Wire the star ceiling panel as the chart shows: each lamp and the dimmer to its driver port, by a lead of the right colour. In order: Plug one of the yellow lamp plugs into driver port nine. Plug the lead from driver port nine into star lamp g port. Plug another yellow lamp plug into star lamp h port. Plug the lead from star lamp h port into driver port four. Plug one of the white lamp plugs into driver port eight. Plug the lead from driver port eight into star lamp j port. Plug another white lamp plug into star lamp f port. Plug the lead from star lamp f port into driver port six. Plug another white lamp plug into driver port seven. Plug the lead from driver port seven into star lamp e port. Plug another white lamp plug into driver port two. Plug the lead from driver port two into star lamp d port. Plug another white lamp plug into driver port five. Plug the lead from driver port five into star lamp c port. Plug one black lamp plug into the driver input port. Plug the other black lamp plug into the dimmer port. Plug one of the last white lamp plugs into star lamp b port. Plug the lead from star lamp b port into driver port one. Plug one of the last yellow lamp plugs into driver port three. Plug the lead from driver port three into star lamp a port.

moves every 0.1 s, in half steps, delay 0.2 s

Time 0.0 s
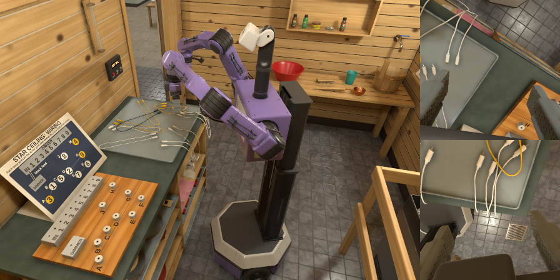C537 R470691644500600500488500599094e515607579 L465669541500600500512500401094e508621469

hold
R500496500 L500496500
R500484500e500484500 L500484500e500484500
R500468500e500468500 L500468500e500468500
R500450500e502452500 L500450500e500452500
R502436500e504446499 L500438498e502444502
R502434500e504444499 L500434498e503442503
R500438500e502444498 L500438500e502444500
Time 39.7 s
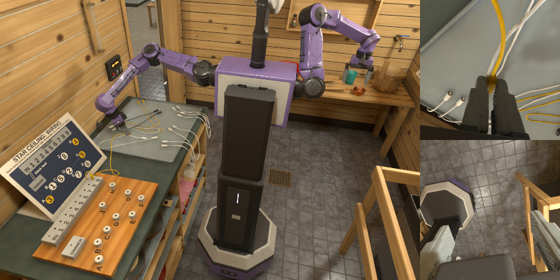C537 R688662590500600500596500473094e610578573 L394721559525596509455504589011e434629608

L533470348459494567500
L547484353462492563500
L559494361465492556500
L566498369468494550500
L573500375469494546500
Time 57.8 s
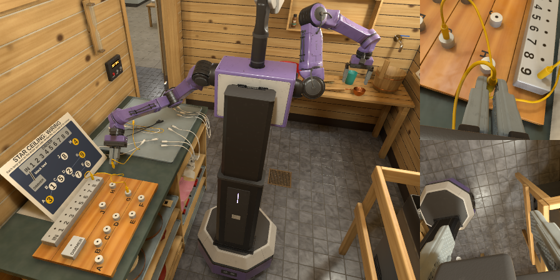C537 R687662590500600500596500473094e611578573 L391722498495568427400500507011e451692598

L473528445
L489530448
L511526457
L526520467
L533514479
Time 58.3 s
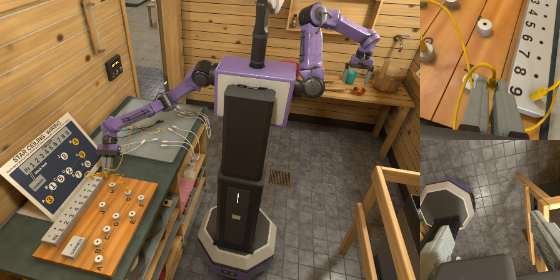C537 R687662590500600500596500473094e611578573 L386727488495568427400500507011e446691590

L532510486
L522512493
L511512496
L504514499
L502516500
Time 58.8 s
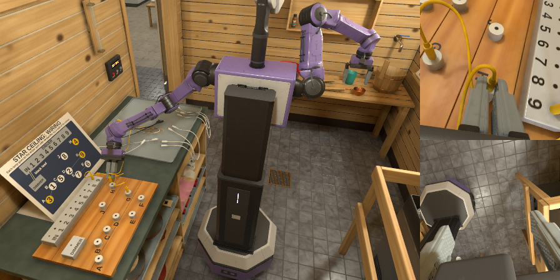C537 R687662590500600500596500473094e611578573 L391730485495568427400500507011e448693589

L500518500
L500516500
L500512500
hold
hold
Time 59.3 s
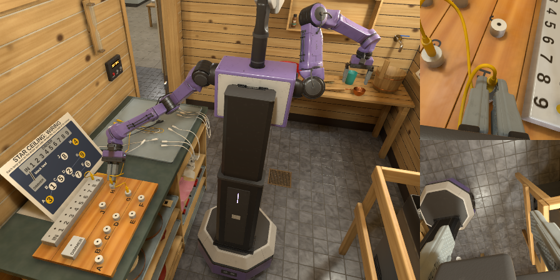C537 R688662590500600500596500473094e611578573 L391733485495568427400500507011e449694588

hold
hold
L500512498
L500516498504500499500
L500524498
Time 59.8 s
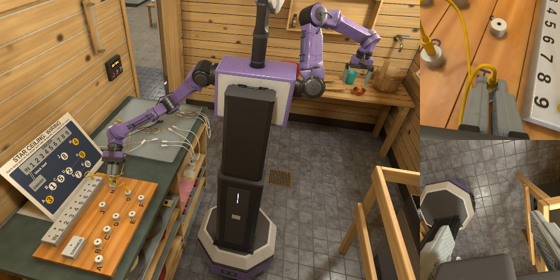C537 R688662590500600500596500473094e611578573 L391733485494568427400500507011e449695588

L498528498506500499500
hold
L498526498
hold
hold
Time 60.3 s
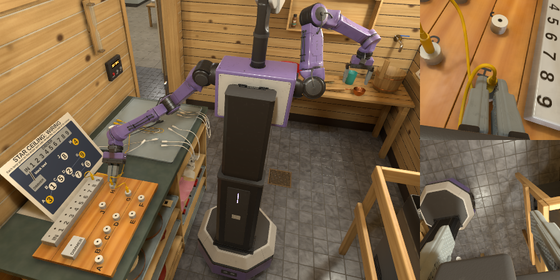C537 R688662590500600500596500473094e611578573 L392735484494568427400499507011e449695587

L498510498502500498500
L500504500500500498500
L500500500
L500498500500500500500
L500496500
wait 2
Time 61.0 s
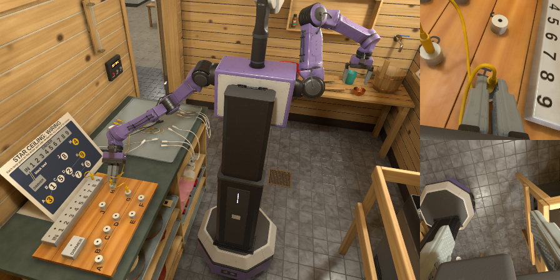C537 R687662590500600500596500473094e611578573 L391735484495568427400500507011e449695588

hold
L500500500
L500502500498500500510
L500502500498500500506
hold
hold
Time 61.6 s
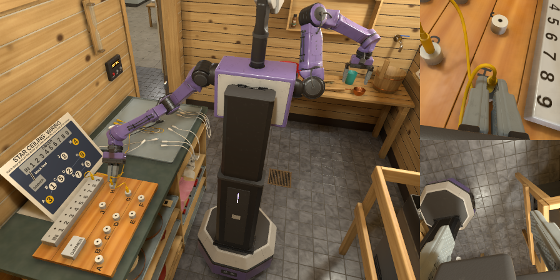C537 R687662590500600500596500473094e611578573 L391735484495568427400500507019e450695588

L500500502
L501488515
L503472531
L504450554
L505436569500500500507
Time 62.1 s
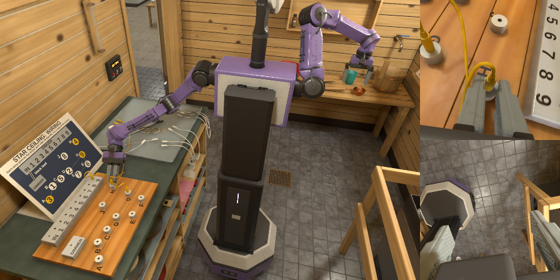C537 R687662590500600500596500473094e611578573 L391734486495568427400500507016e450695588

L507434571
L507442561
L504462540
L502480521
hold
